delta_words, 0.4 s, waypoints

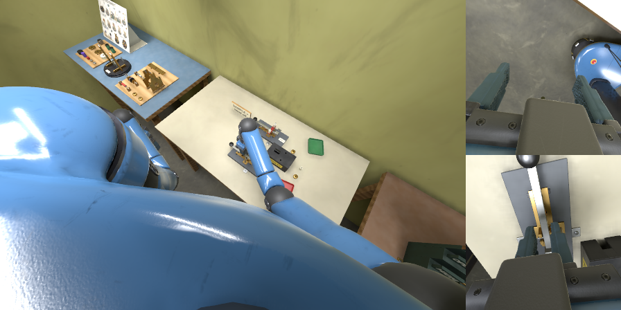R 63 766 394, 0 100 0, 64 0 77, 23. L -451 733 412, 0 100 0, 93 0 -37, 94. Base. Camera 855, 0 90 43, 100 0 0

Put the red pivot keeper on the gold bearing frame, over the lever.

R right 10 up 39 near 20 cw 14 open 8 L right 0 B500500500
